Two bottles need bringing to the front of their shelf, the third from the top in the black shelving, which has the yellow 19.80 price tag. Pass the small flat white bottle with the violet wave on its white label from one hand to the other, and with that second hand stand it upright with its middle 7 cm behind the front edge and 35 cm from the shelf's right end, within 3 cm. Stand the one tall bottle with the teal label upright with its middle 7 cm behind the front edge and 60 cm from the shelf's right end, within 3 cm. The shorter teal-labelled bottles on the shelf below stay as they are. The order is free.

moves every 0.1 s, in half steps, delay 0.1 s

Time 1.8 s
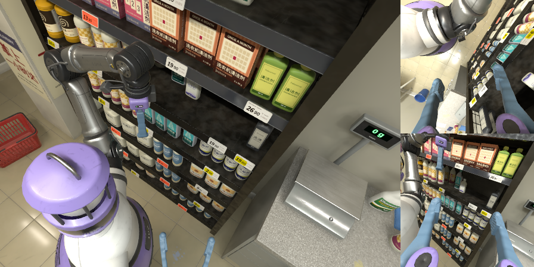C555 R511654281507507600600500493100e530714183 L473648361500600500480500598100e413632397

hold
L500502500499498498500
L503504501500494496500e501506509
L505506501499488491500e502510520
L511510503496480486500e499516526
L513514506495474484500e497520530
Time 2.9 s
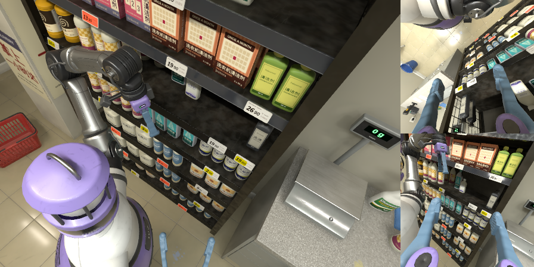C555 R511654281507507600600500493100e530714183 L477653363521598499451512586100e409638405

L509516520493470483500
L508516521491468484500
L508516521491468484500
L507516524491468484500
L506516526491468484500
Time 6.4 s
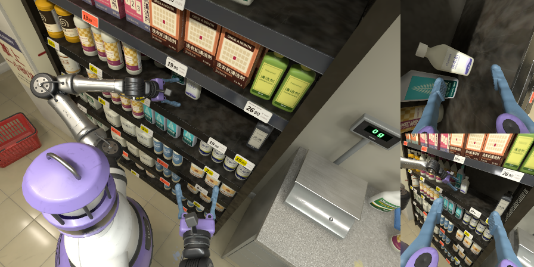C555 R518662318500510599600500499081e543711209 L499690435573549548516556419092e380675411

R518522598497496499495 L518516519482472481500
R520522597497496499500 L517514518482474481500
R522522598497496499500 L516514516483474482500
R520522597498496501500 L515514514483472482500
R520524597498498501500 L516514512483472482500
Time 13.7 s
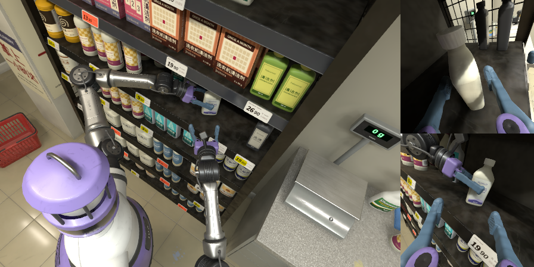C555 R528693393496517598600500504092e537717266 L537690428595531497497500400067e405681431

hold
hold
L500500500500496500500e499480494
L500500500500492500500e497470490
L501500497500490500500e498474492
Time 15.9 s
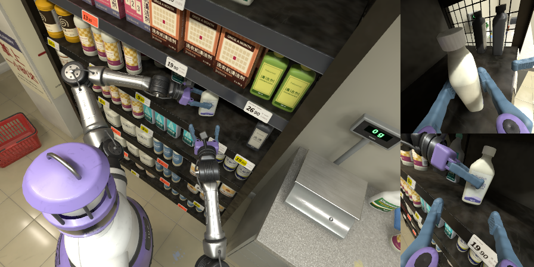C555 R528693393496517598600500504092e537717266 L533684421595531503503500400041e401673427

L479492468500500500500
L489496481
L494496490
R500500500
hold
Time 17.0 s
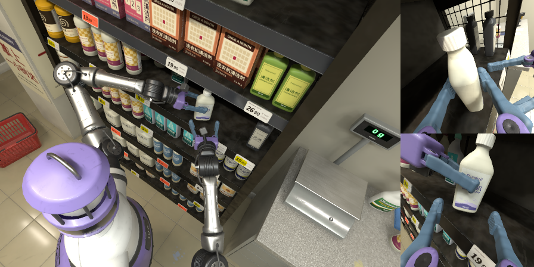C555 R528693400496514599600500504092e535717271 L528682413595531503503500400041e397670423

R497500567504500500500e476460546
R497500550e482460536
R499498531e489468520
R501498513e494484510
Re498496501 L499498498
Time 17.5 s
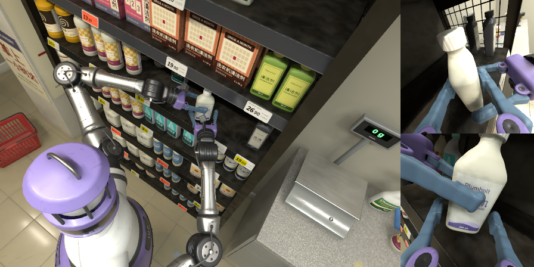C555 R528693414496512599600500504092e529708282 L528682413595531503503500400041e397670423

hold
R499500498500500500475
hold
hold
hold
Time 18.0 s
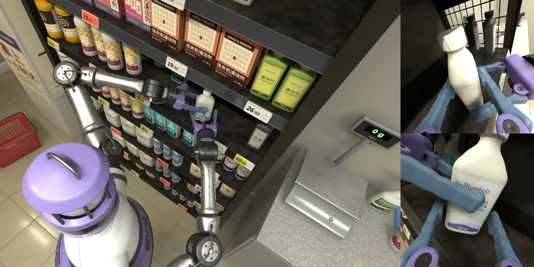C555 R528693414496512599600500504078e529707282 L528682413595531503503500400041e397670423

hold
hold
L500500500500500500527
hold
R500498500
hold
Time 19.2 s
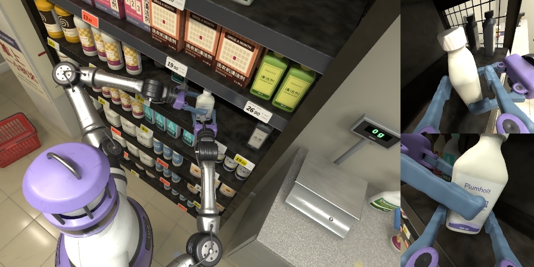C555 R528693414496512599600501504070e529707282 L527682413595531503503500400068e395670422

R497500499 L420502505500498500500
R493506504e500494500 L419514531498490501500
R489514509e501484502 L429528560497482502504
R488524512500502500500e501480502 L441536581497474502500
R488530512e501474502 L452538588497468502526e469508463
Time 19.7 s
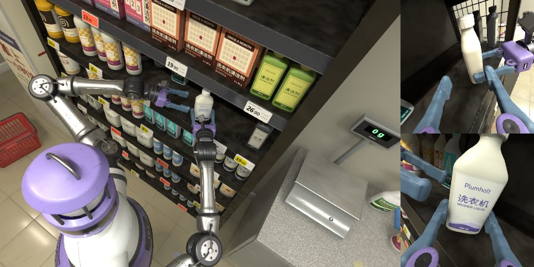C555 R527694415496512599600500504070e529706282 L510684417595531508509499400068e377678409

R492524507e500482500 L462532582498464504500e484506481
R498518501 L471526573499462505514e495512499
L477520564499462505500e503530517
L480514558499462505500e509534527
R500500500 L482508552499462505500
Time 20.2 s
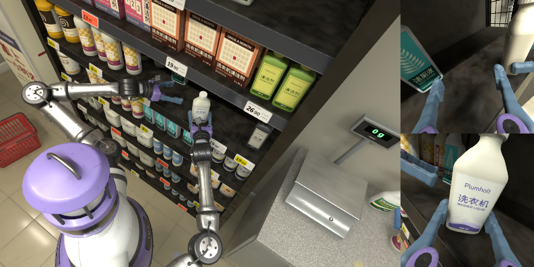C555 R525700416497512599600501503070e529703282 L498694441586534538542497409100e372682405

L485504546499462505500
L487500538497462506500
L490498534495462507500
L489494529493464508500
L490492527492464509500
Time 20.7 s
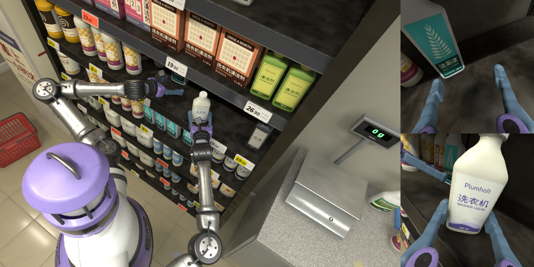C555 R525700416497512599600501503070e529703282 L494695453565540564571498430100e379683413

L491492521492466509500
L492492518493470508500
L494494513495480507500
L497496506498488504500
L499498503
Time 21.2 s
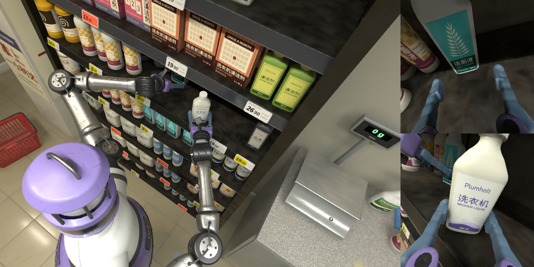C555 R525700416497512599600501503070e529703282 L492693458542549576588500452100e390679422

L499500503500498500500
hold
L500500500
hold
hold
L503500505
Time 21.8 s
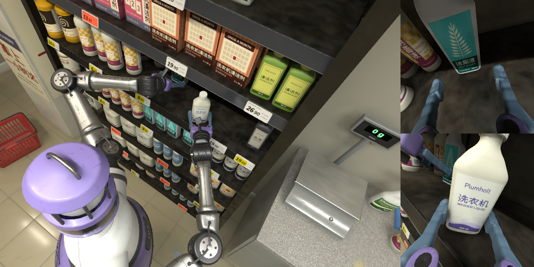C555 R525700416497512599600501503070e529703282 L491692459539550577589500455100e391679423

L508500514
L513502527
L519502537
L525502548
L527502554
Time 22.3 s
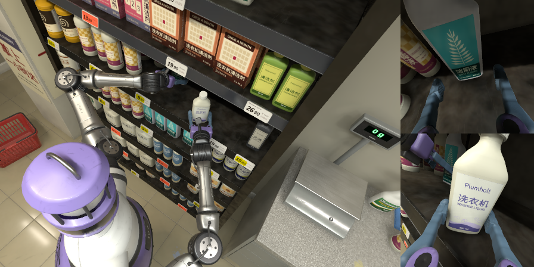C555 R525700416497512599600501503070e529703282 L495693466539550577589500455100e394680425

L525502550
L521502543
L515500530
L510500517
L504498507
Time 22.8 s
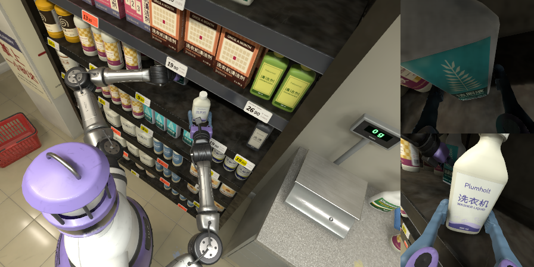C555 R525700416497512599600501503070e529703282 L501693477539550577589500455100e401682430

hold
hold
R500500500499500498522 L500500500500500500476
hold
R500500500500500500500
hold
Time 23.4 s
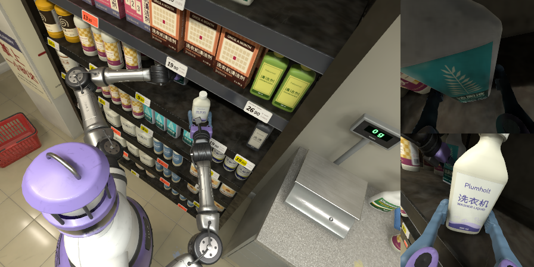C555 R525700416497512599600500503070e529703282 L501693478539550577589500455100e401682430

hold
hold
R501500497 L498498497
R500502493 L494492494500502500500
R501504481 L479490484500506500500
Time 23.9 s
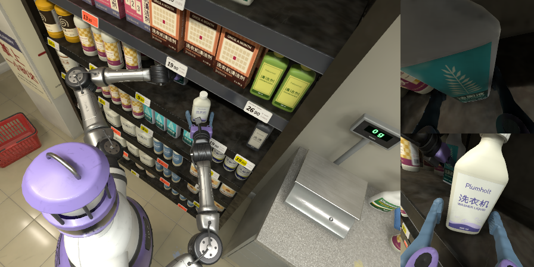C555 R525700416497512599600500503092e529703282 L501693478539550577589500455085e401682430

R499506470497498499500 L458488471500512500500
R500506465493498500500 L442490460500518500500
R499510466490498499500 L436492454500520500500
R500510472490498499500 L434494455500522500500
R502508480493498500500 L434494455500522500500
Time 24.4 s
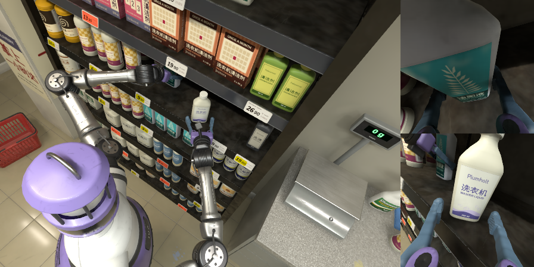C555 R525702409496517598600500504092e533704276 L490692470549550572583500444085e385679418

R500504488496498500500 L437494456500520500500e432536431
L444494459500518500500e447564450
R499500498498500501460 L460500470500514500500e467570471
R500500500500500500460 L478504485500508500500e487550489
R500500500500500500460 L493504492e498528501
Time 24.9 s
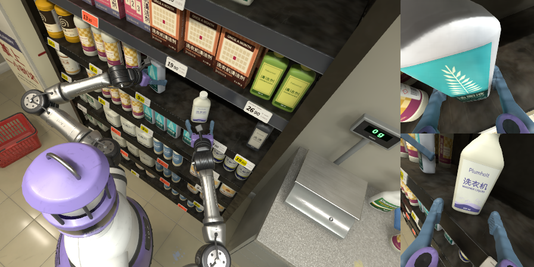C555 R525703407494521598600501506092e535703274 L474692459561550562571500430085e368691402

L497502495e501524506
R500500500500500500460 Le504516507
R500500500500500500478
hold
hold
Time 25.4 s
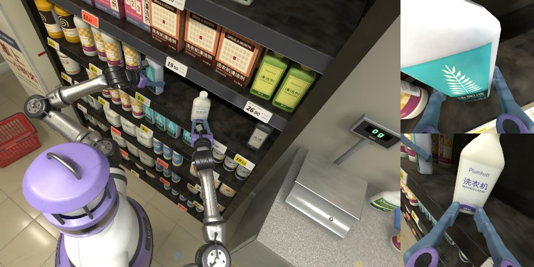C555 R525704407494521598600501506030e535703274 L473693458561550561571500429085e368697403

hold
hold
L499496498500502500500
hold
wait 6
R499500503 Le502506503
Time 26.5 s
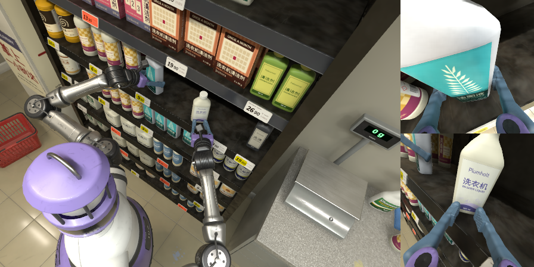C555 R525704407494521598600501506030e535703274 L473693458562550560570500429085e368697402

R499500510 L501502497500500500514e504514507
R497500515 Le504514507
R497498515
R498498517
R497500518
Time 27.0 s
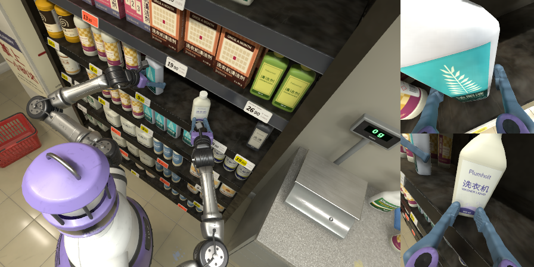C555 R525703410494521598600501506030e533703276 L473693458562550561570500428099e369699404

R498500520
R498500520 L498500501
R498500517 L493500495
R498500513 L485498486e496524493
R500498496 L472496472e494550490
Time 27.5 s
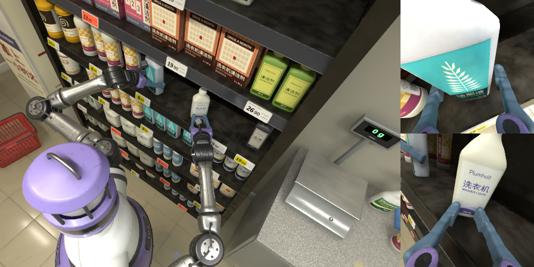C555 R524703415494521598600501506030e530702281 L472693457562550561570500429099e368699403

R501496478 L462496462498500501500e498562489
R502492455495502499500 L450496450494500506500e506566494
R500486437486504499540 L443498443488500512500e516562507
R499484431477506500540 L448500447486500515500e519540517
R497482435472506500540 L458502460486500515500e518516519
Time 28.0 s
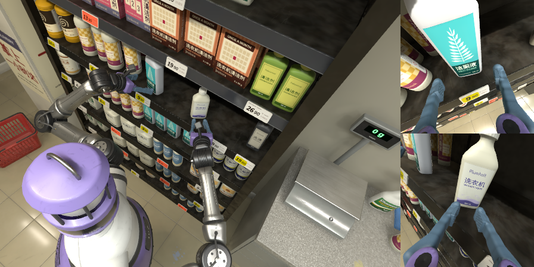C555 R524701406496526597600500504031e535699274 L461693446560555558570500429099e369716401

R494482441469506499540 L471502473489500513500e506500510
R495486447472506500520 L484502484492500509500
R497490463479504500500 L493500492
R499494478488502500500e499472491
hold
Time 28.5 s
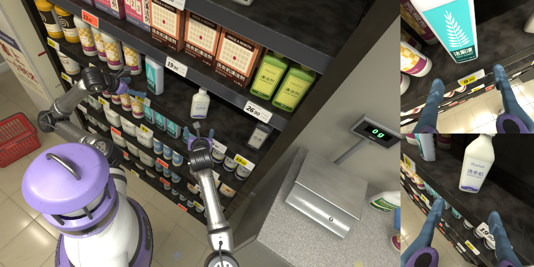C555 R523697390502549587600500498090e538687266 L454693439554565553570500429099e371717403

R499500498497500499500
hold
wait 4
L501502502
hold
hold
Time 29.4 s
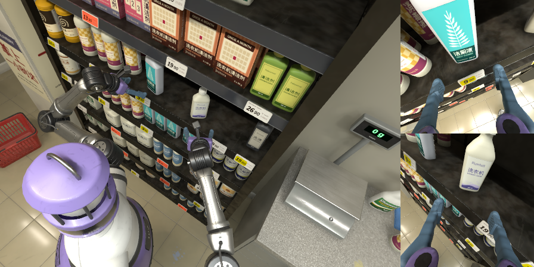C555 R523697390502550587600500498090e538685265 L454693439554565553570500429099e371717404

hold
hold
hold
hold
hold
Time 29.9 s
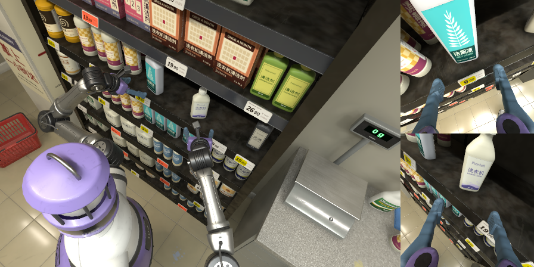C555 R523697390502550587600500498090e538685265 L454693439554565553570500429099e371717404

hold
hold
hold
hold
hold
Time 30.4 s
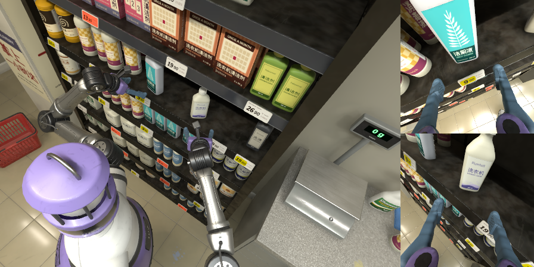C555 R523697390502550587600500498090e538685265 L454693439554565553570500429099e371717404

done
